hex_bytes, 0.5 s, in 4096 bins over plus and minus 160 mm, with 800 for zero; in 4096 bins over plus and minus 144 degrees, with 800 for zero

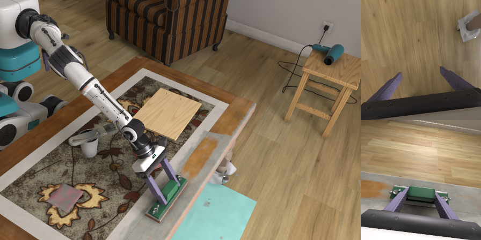R 84 979 751, 54 79 -30, -48 0 -88, 79. L -543 1155 1640, 0 100 0, 88 0 -48, 128. Base. Camera 1528, 8 65 76, 99 -12 0

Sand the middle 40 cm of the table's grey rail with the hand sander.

8015097F87FF8038047598008008008008008000007FC7FF7FE
